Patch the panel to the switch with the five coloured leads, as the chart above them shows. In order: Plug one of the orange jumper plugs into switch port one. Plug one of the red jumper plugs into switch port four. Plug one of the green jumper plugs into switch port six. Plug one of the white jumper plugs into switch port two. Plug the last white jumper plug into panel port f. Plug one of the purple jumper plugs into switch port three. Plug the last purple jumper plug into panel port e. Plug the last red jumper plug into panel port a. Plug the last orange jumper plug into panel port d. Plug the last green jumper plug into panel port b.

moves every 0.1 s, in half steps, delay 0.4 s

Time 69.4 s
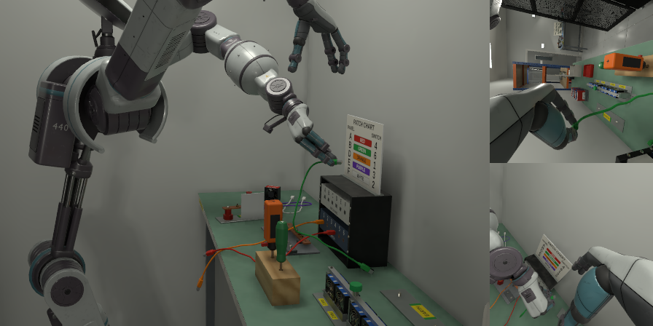C511 R545502593500600500585501552119t521486652i530630654m506630655e480460473 L558559600575564482519505598000t520453652i529427656m509444579e462476713

L458392523e422440516
L458392523t507473490i505527489
L458396523500498500500
L454398521
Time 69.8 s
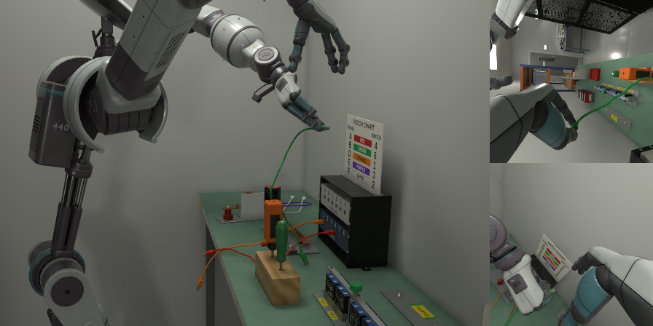C511 R545502593500600500585501552119t521486652i530630654m506630655e480460473 L549536605575564482519505598000t520454653i524427655m509444579e448459716

L442420512t505476490i503524490
L429446505t504480493i502521492m500500499
L413480494t505477491i504523491
L402504486t505478492i504522492
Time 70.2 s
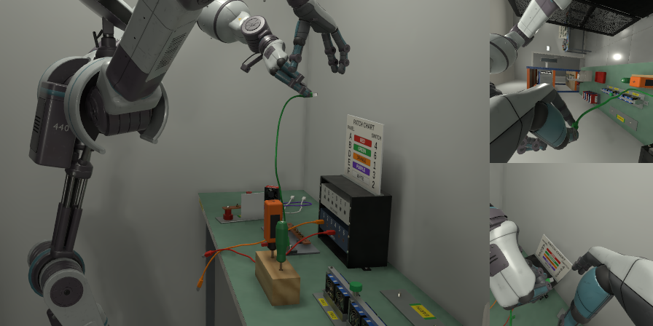C511 R545502594500600500585500552119t521486652i530630654m506630655e480461473 L540515610575564483519505598000t522454653i525427655m509444579e431447719

L390520479498498501500t504485495i503515495
L387524476
L387526476t503482494i502518493
L393530476501500502500t503480493i503521492
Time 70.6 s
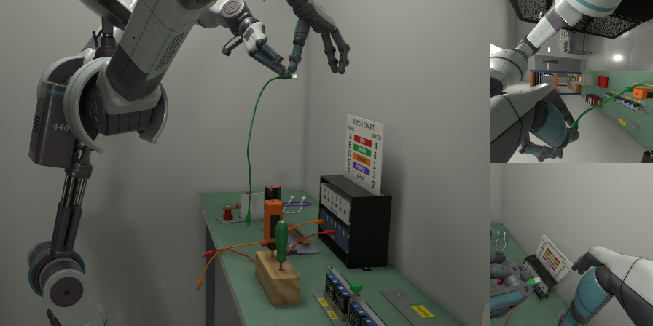C511 R545502593500600500585500552119t521486652i530630654m506630655e480461473 L525506610575564483518505598000t522455653i524427655m509444578e416439720

L417540482501498502500t504477491i504524490m500500501
L448552489t504474490i505526490
L490572497499498503500t504473489i505527488
L526586505499496503500t504476491i503525490
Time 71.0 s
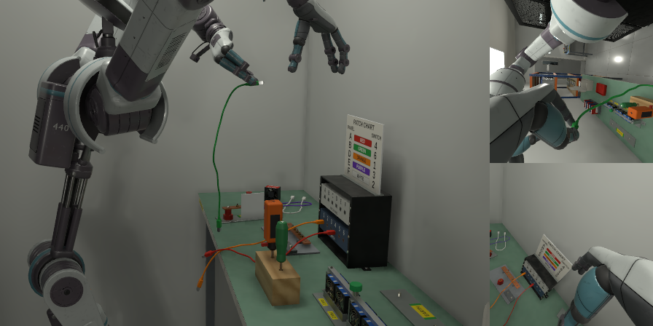C511 R545502593500600500585500552119t521486652i530630654m506630655e480461473 L502511605576563483517505598000t523455653i524426655m509444578e402434720

L552598511t503479492i501523491m500500499
L561600512500496500500t503483494i503518494
L561602512500496500500t503484494i502517494
L556600512500494500500t503483494i503518494
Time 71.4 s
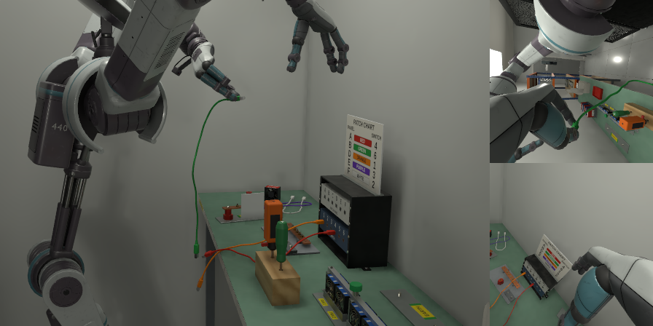C511 R545502593500600500586500552119t521486652i530630654m506630655e480460473 L493523603575564485515505599000t522454653i524427655m509444579e400433719

L556598512500494500500t503480493i503521492
L559598513500492500500t503477492i504524491m500500501e590566498
L559598513498490501500t504474490i505526489e587566495
L562596514498486501500t504473489i505528488e579568492
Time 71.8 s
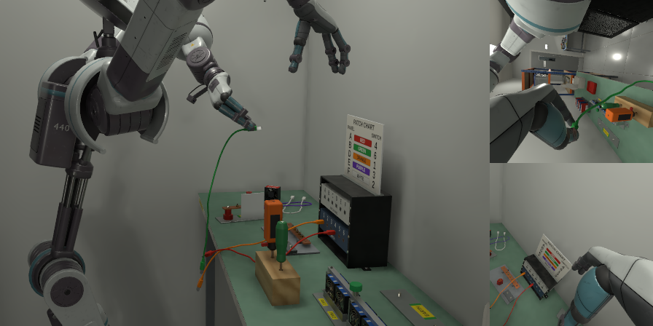C511 R546502593500600500586500552119t521486652i530630654m506630655e480460473 L506543606575564487512506599000t523455653i524426655m509444578e421442721

L559596513498486501500e575574494
L559592513500486500500
L557594514498486501500
L559594513498486501500e559602508
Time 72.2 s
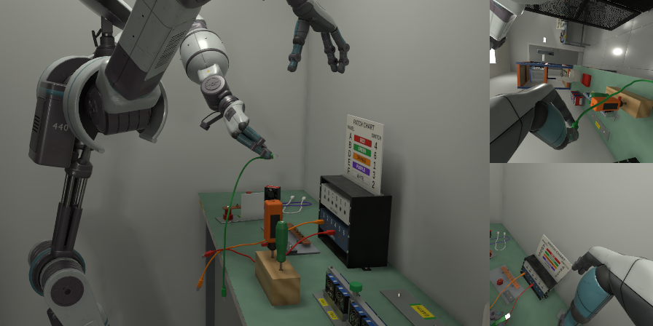C511 R545502593500600500586500552119t521486652i530630654m506630655e479460473 L518563609576564491506507600000t522454653i526427655m509444579e440456721

L559594513499486503500t508475490i499529487e549620521
L559594513499486503500e543626521
L560592515497486503500t509475490i500528487e533626519
L559594513497486503500i505527489e528628515
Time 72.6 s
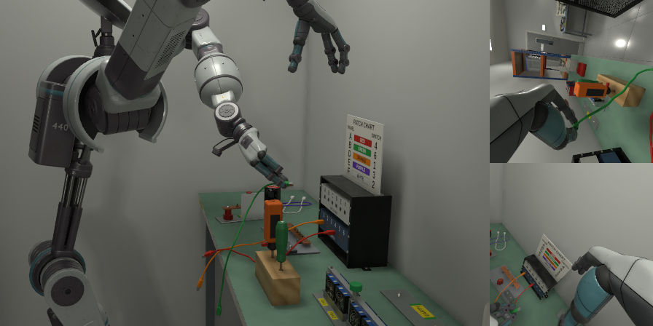C511 R545502593500600500586500552119t521486652i530630654m506630655e480460473 L530582612576565497497508600000t520453652i531427655m509444579e454472720

L559588513497486503500e520628513
L558582511498488501500i498528487e517612504
L556572512498490501500
L556556510498494501500
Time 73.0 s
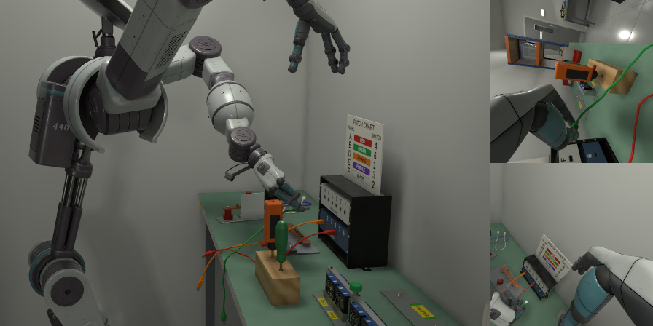C511 R545502594500600500586500552119t521486652i530630654m506630655e480460473 L542602615574567504487509599000t523454653i528427655m509444579e463497724

L549544510498496501500
L544536508t508476491i501525489
L535522505500498500500t508479492i500522491
L525514503t507485495i498516494m500500499
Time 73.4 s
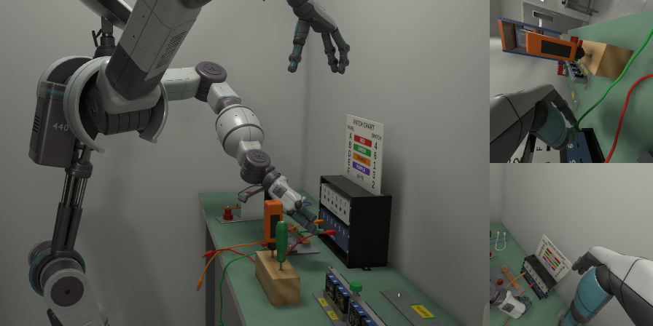C511 R545502593500600500586500552119t521486652i530630654m506630655e480460473 L554617618573568509479510597000t522454653i528427655m509444579e467518725

L512508502t505487496i498514495
Lt502488496i501512496
Lt500487496
hold
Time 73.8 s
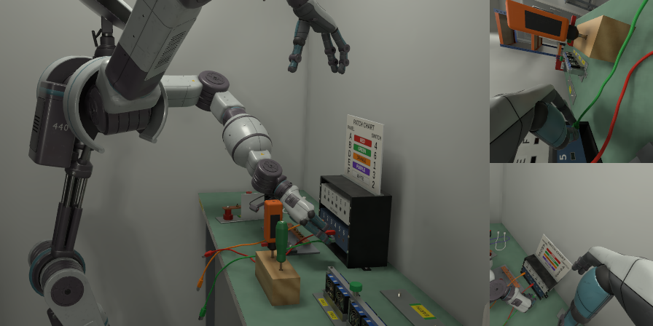C511 R545502593500600500586500552119t521486652i530630654m506630655e480460473 L562624619572569509477511597000t524455653i526427655m509444579e469527723

hold
hold
hold
hold
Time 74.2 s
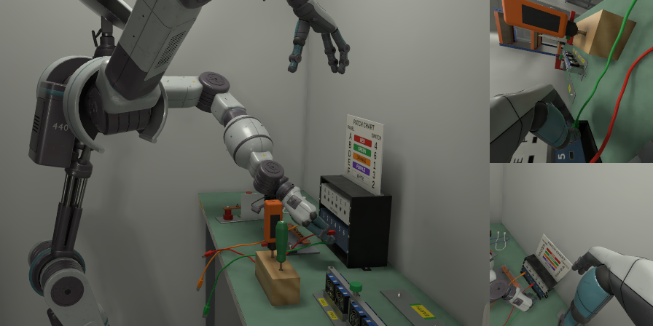C511 R545502593500600500586500552119t521486652i530630654m506630655e480460473 L563625619572569510477511597000t526456653i524427655m509444578e470528722

hold
Lt499487496m500500501
hold
hold
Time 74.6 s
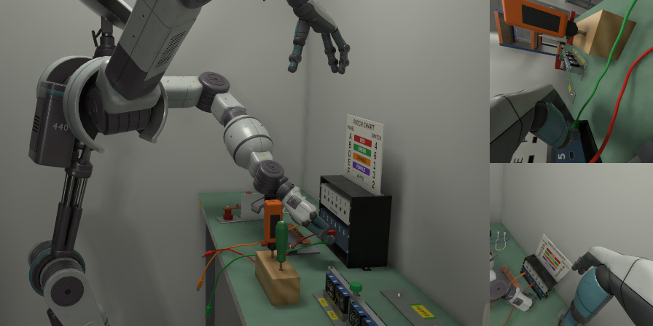C511 R545502593500600500586500552119t521486652i530630654m506630655e480460473 L563625619572569510477511597000t525456653i524427655m509444578e470528722

hold
hold
L506498500504502500500
L512498502509504501500
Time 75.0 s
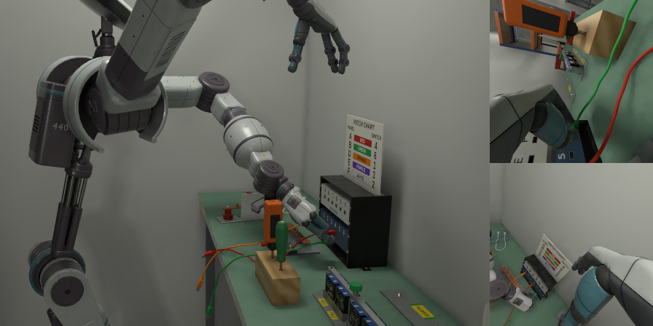C511 R545502593500600500586500552119t521486652i530630654m506630655e480460473 L563625619572569510477511597000t524456653i524427655m509444579e470527722

L513496501511506500500t501485496i502514496
L513498501511506500500t501487496i502513496
L513498501511506500500
L513498501510506503500t501487496
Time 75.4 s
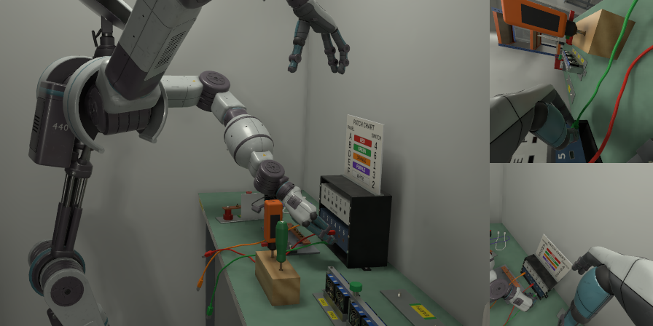C511 R545502594500600500586500552119t521486652i530630654m506630655e480460473 L564625620572569510478509597000t523456653i524427655m509444579e470527721

L507498501507504501500
hold
hold
hold
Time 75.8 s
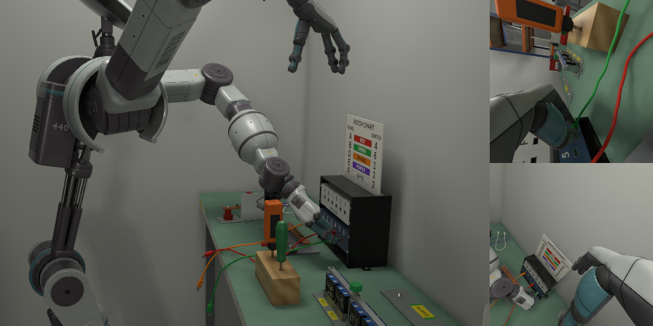C511 R545502593500600500586500552119t521486652i530630654m506630655e480460473 L566624620573568512482502598000t523455653i524426655m509444579e473520717

hold
hold
L502500499499500503500
L502500499498502505500t500488496
L502500499497502508500
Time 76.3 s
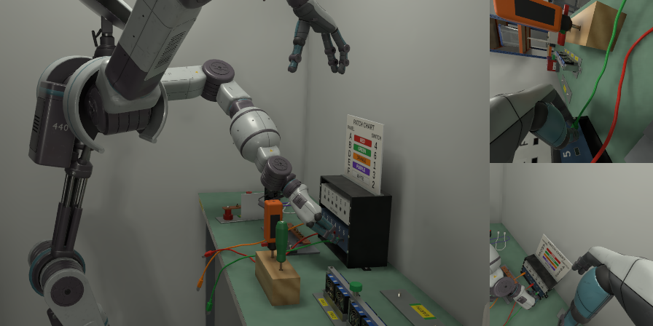C511 R545502593500600500586500552119t521486652i530630654m506630655e480460473 L567624620572568513483499599000t523455653i524426655m509444579e474517715

L500500500499502507500
hold
hold
hold
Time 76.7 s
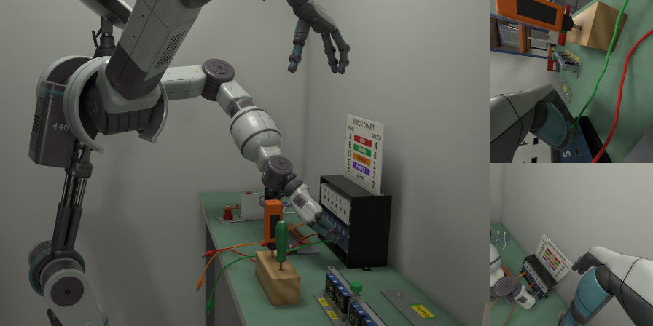C511 R545502593500600500586500552119t521486652i530630654m506630655e480460473 L567624620571569512483500599000t523455653i524426655m509444579e475516714

L500500500496498500500
L503502501489494500500
L503504503488494498500
L506502504493496499500
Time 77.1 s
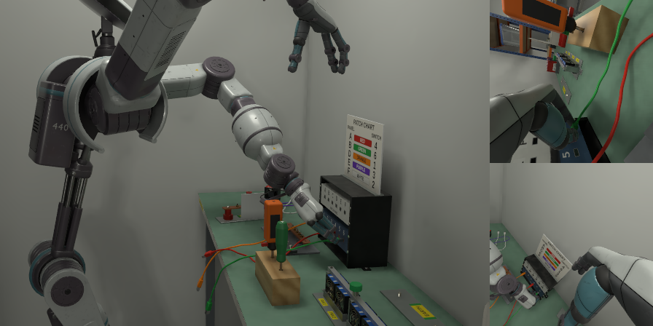C511 R545502593500600500586500552119t521486652i530630654m506630655e480460473 L567624620569571511484500599000t521455653i524426655m509444579e475515713

L508500503
L509498501
L509500501
L512500502t501486496i502515495
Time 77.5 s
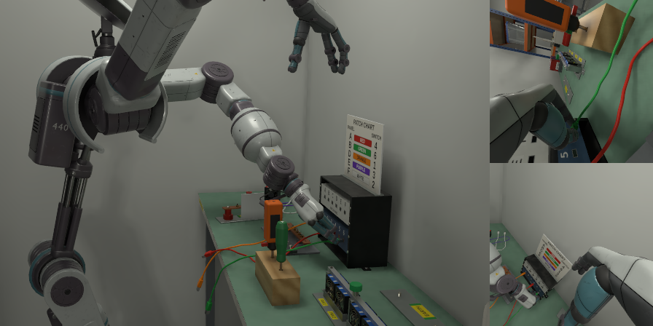C511 R545502593500600500586500552119t521486652i530630654m506630655e480460473 L567625620569572509481505598000t521455653i524426655m509444579e473520717

L512500502t502483495i503517494
L512500504t502481493i504520492
L510502503t502478492i504523491
Lt502475490i504525490
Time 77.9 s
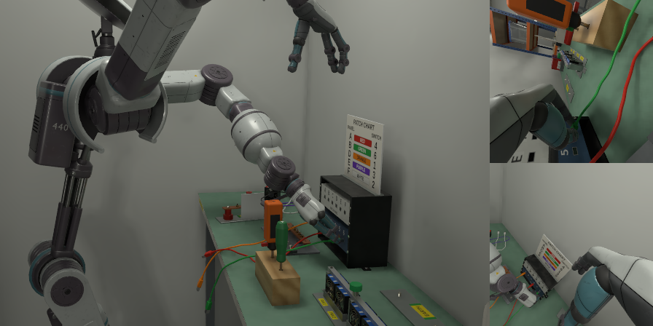C511 R545502593500600500586500552119t521486652i530630654m506630655e480460473 L569625620569572509481506598000t521455653i524426655m509444579e473521717

Lt502472489i504527489
L507500501
Lt503473489
hold
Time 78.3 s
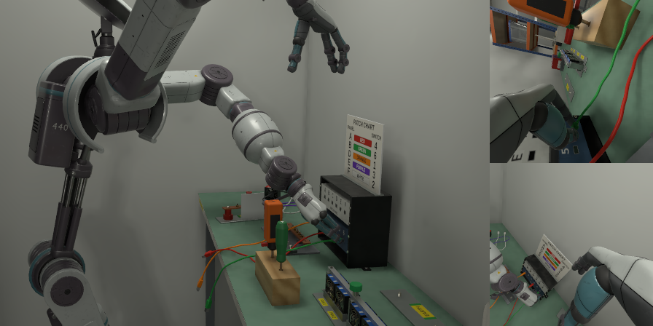C511 R545502593500600500586500552119t521486652i530630654m506630655e480460473 L570624621569572509481506598000t522455653i525427655m509444579e473521717

Lt502477492i502523491
L503502501t500490497i500510497
L498502501t500501500i501500500
L496504501501500497500i501500500
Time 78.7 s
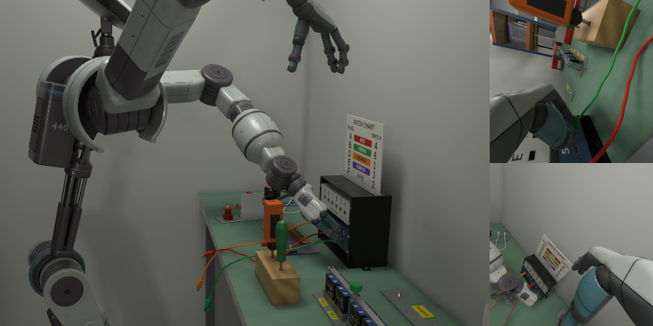C511 R545502593500600500586500552119t521486652i530630654m506630655e480460473 L570624621569572509481506598000t522455653i526427655m509444579e473521717

L496508500503500492500t500501500i501500500
L493510499505500491500i500500499e499514503
L491508499505500491500t500502500i500498500e501510502
L495504498
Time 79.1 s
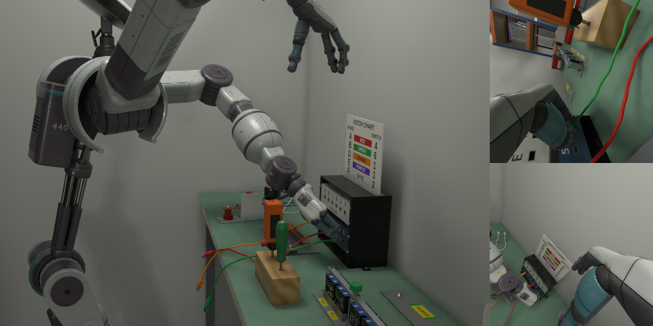C511 R545502593500600500586500552119t521486652i530630654m506630655e480460473 L570624621569572509481506598000t521456653i525426655m509444579e473521717

L497504499501500497500
Lt500501500m500501502
Lt500501500i499500500m500501507
Lt500501500m500500507
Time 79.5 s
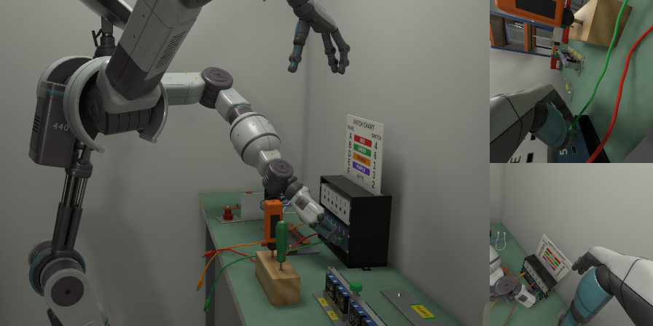C511 R545502594500600500586500552119t521486652i530630654m506630655e480460473 L569625621573568511481504598003t521458653i525424655m509444579e473523718

Lt500497500i499504500m500501512
Lt500495500i500506500
Lt500495500i500507500
Lt500497499i500506498
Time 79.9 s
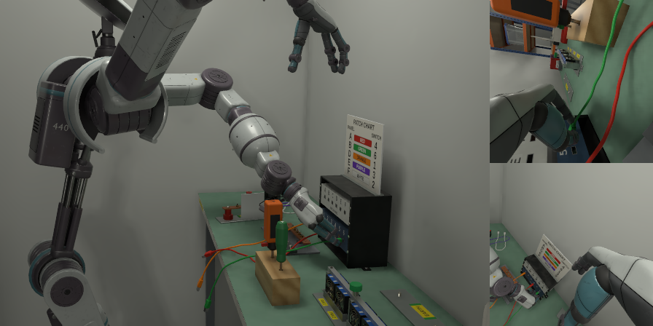C511 R545502593500600500586500552119t521486652i530630654m506630655e480460473 L569626621574567511481504598004t521459653i525423655m509445581e473524718

L500500500t502481493i503521492m500500497
Lt504466485i507534483m500501496
Lt506459480i509541478
Li508540478m500500496
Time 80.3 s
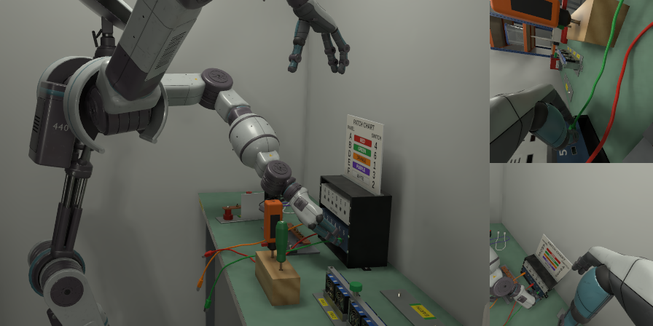C511 R545502593500600500586500552119t521486652i530630654m506630655e480460473 L568626621574567511481504598001t521457654i524426656m509446593e473524718

Lm500500496
Lm500500496
L503500501i508541478m500500496
L509500505
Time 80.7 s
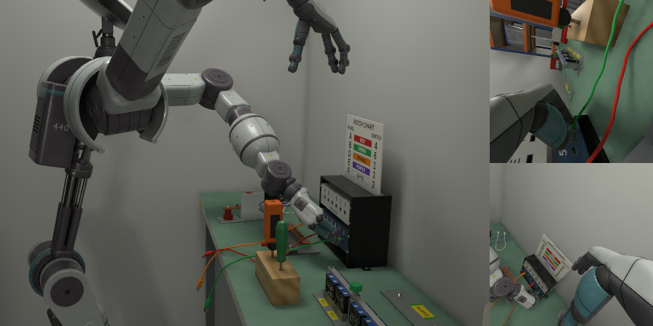C511 R545502593500600500586500552119t521486652i530630654m506630655e480460473 L569626621574567511481504598000t521455653i524428655m509447590e473524718

L516500509m500500496
L523500510
L529500512m500499497
L529502512
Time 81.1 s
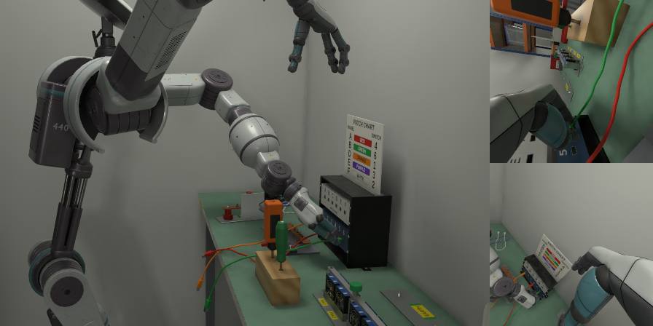C511 R545502593500600500586500552119t521486652i530630654m506630655e480460473 L569626621574567511481504598000t521455653i525428655m509446585e473525718

L527502513
Lm500499498
L518502512
L509502507
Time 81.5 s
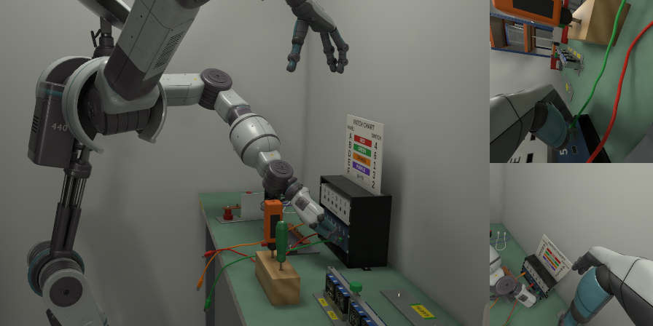C511 R544502593500600500586500552119t521486652i530630654m506630655e480460473 L570626621573567510482505598000t522455653i525428655m509446581e473525718

L501502504
L496502501
L496502500
hold
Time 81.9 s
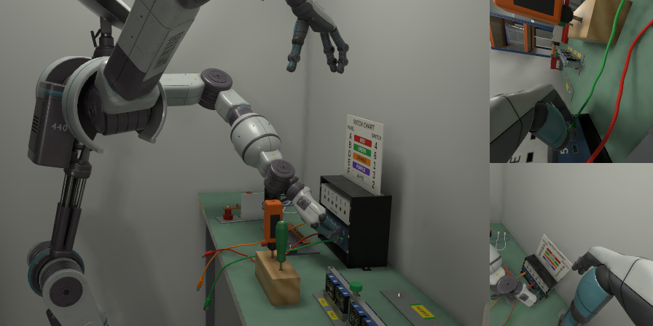C511 R544502593500600500586500552119t521486652i530630654m506630655e480460473 L570626621573567510482505598000t523454652i525428655m509445579e473525718

hold
L501500502
hold
hold
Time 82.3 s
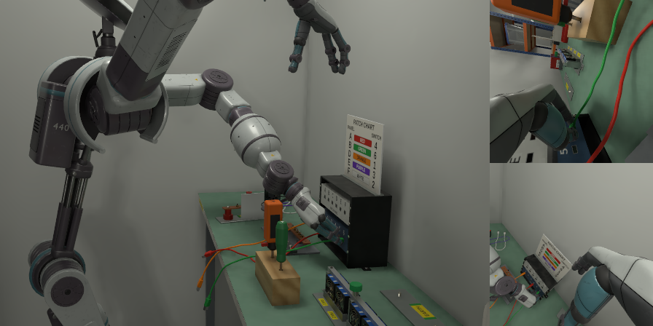C511 R546502593500600500585501552119t521486652i530630654m506630655e480460473 L570626621574567511481505598000t521454652i524428655m509444578e473525718

Lt505466485i507536482
Lt502485495i503516494
Lt500501500i500499500
hold
Lt500501500
Lt500501500i500501500
Lt500502500i500499500
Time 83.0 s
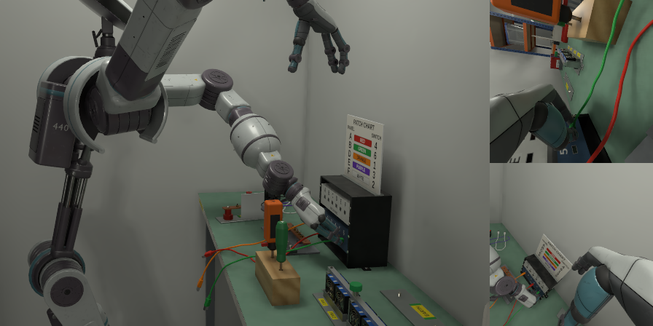C511 R545502593500600500586500552119t521486652i530630654m506630655e480460473 L570626621574567511481504598000t521455653i524427655m509444578e473525718

Lt500505500i499497499m500500502
Li499497499m500501506
Lm500501505
Li500499500m500501509
L496492500i500501500m500500506
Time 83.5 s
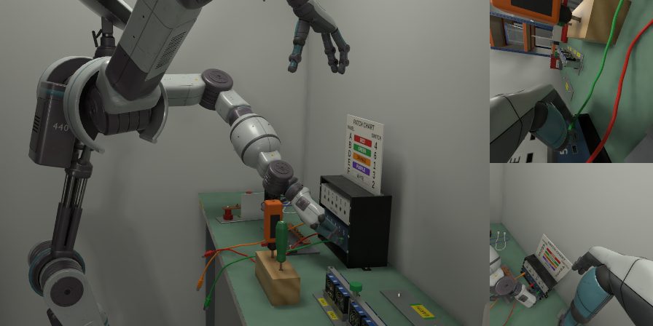C511 R545502593500600500586500552119t521486652i530630654m506630655e480460473 L570626621574567511481504598002t521457653i524424656m509444578e473525718

L491480499m500499505
L479466502500498500500m500500503
L467458509500496500500m500500503
L450462525500492500500
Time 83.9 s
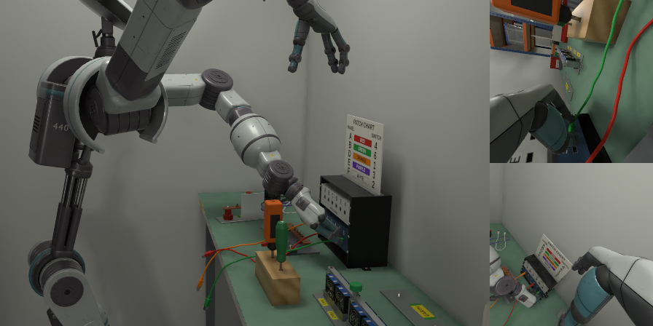C511 R545502593500600500586500552119t521486652i530630654m506630655e480460473 L570626621574567511481504598007t521461653i523421655m509446585e473525718

L437472541500488500500m500500502e459478549
L431486558501484502500e450492559
L434494572501482502500e447496562
L449502587501482502500e445498561
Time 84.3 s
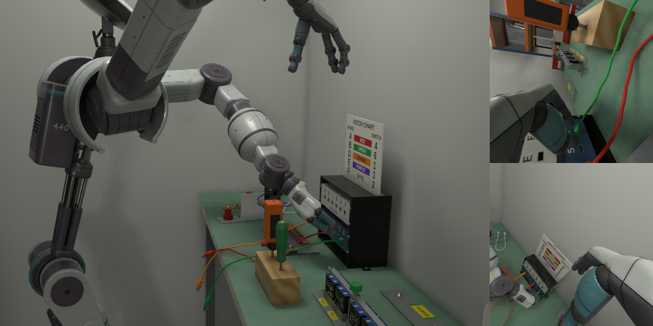C511 R545502593500600500586500552119t521486652i530630654m506630655e480460473 L566620621574567512480504598007t521462653i523422655m509446591e471519720

L467506595501482502500e443500557
L488504604500480500500e443496551
L496508607501480502500
L497510611501480502500
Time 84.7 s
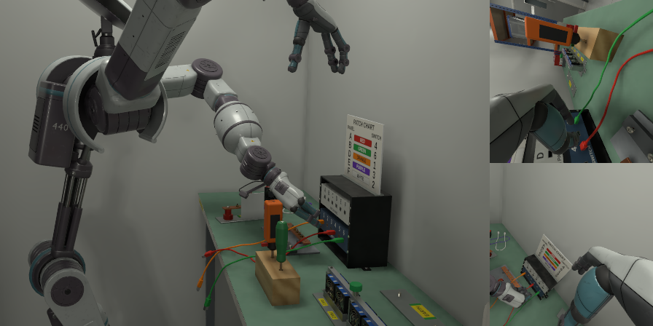C511 R545502593500600500585500552119t521486652i530630654m506630655e480460473 L553616632572567520470504595007t521462653i523422655m509446592e462516731

L500506612501480502500
L502506613500480500500e447498541
L502504613500480500500
L502506611501480502500
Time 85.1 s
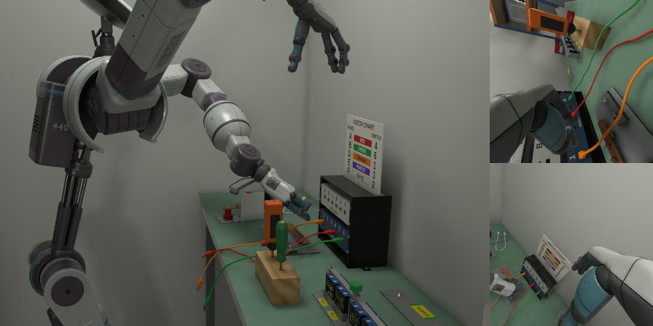C511 R545502593500600500586500552119t521486652i530630654m506630655e480460473 L548617653568567529458504591007t521462653i523422655m509446592e450516741

L502504611501480502500e453496528
L502506611501480502500e456496524
L502508611500480500500e453508528
L502508611502482499500e447522530
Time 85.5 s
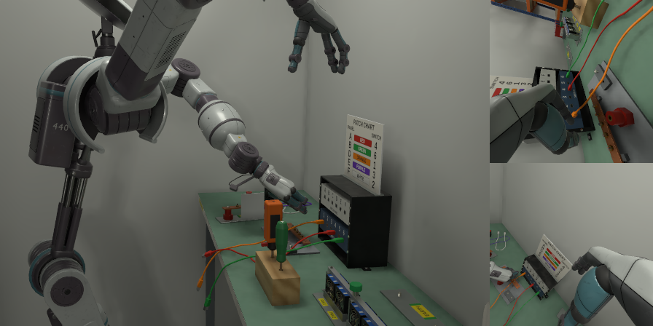C511 R545502594500600500586500552119t521486652i530630654m506630655e480460473 L548619677563568538446504584007t521462653i523422655m509446592e439516750

L502508611503482501500e450522526
L502504613500480500500e458508519
L502506611500480500500e467500513
L499508610501480502500e467510515
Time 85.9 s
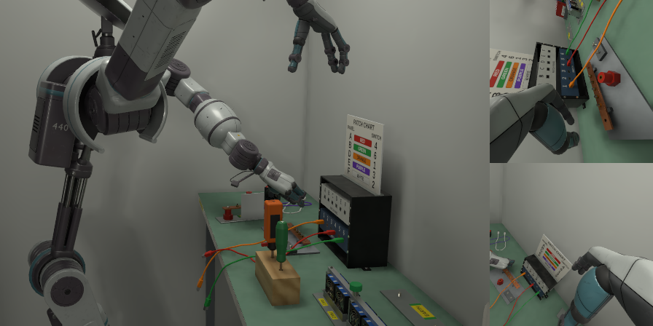C511 R545502593500600500586500552119t521486652i530630654m506630655e480460473 L548620700557569546435503576007t521462653i523422655m509446592e429516756

L502506611501480502500e464522517
L500510612501480502500e469520515
L502504613500480500500e478508509
L504502613500480500500e484502504
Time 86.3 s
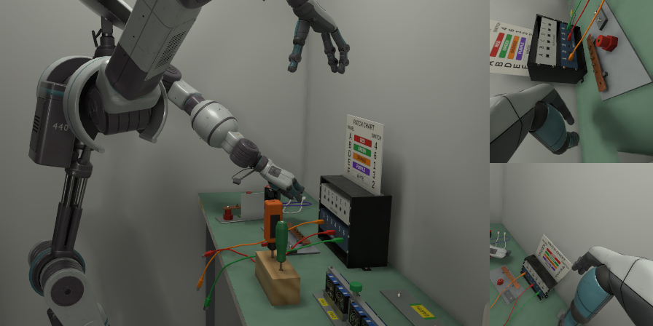C511 R545502594500600500586500552119t521486652i530630654m506630655e480460473 L547621723550569553425503566007t521462653i523422655m509446592e420519760

L504506611500480500500e490502502
L507506609502482499500
L513508607503482501500
L529504605501480502500e519518494
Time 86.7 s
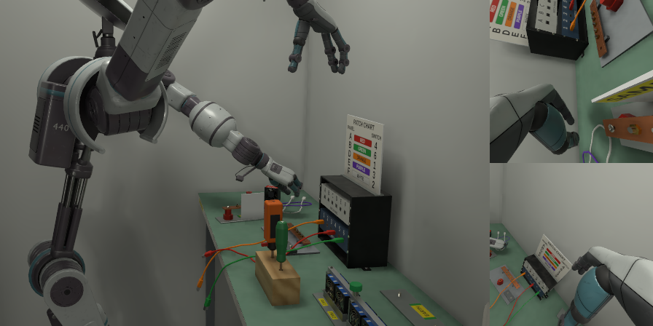C511 R545502594500600500586500552119t521486652i530630654m506630655e480460473 L547623746541569559417502556007t521462653i523422655m509446592e414522763

L546500598500480500500e540516486
L557506589500480500500
L565502582502482499500
L558512563501486502500e562530471
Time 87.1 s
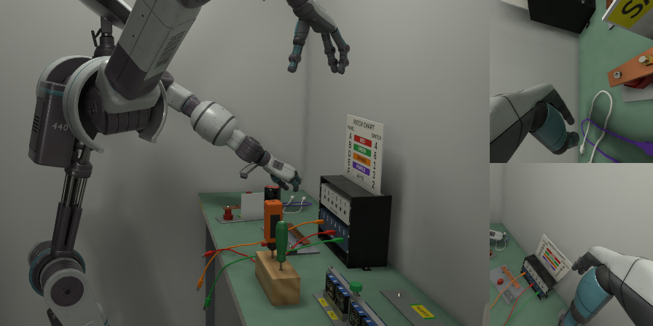C511 R545502593500600500586500552119t521486652i530630654m506630655e480460473 L548624769533569564410502544007t521462653i523422655m509446592e414523763

L544526545501488502500e549542476
L526538526502492499500e534546482
L512544513502496499500
L504538505
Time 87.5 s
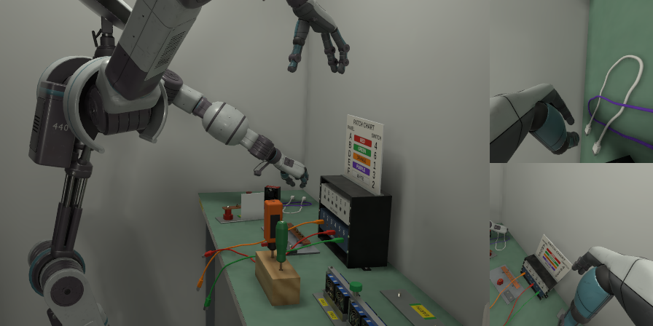C511 R545502594500600500586500552119t521486652i530630654m506630655e480460473 L558624788524570568405501532007t521462653i523422655m509446592e424525758

L502532499
L499518498
hold
L500500500
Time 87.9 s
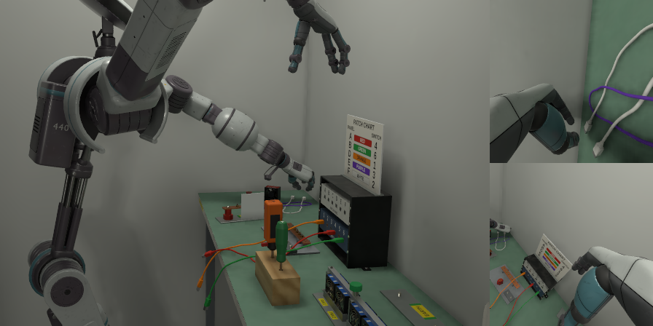C511 R545502593500600500586500552119t521486652i530630654m506630655e480460473 L564631795519570569403500526007t521462653i523422655m509446592e432533754

hold
hold
L500502500499498498500t501503501i500497500
L502506499500492494500
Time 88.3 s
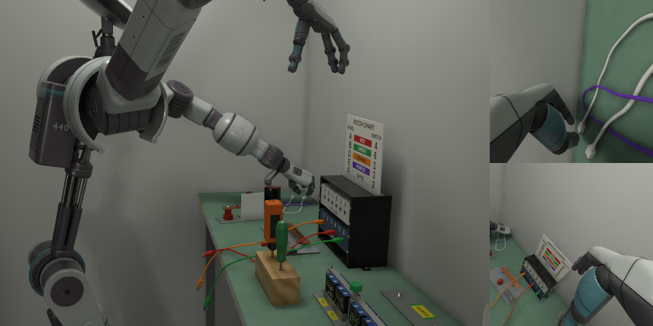C511 R545502593500600500586500552119t521486652i530630654m506630655e480460473 L564635795519569570403500526007t521462653i523422655m509446592e433536754

L504510499499488492500t500502500
L504512499
L504510500
L502512499
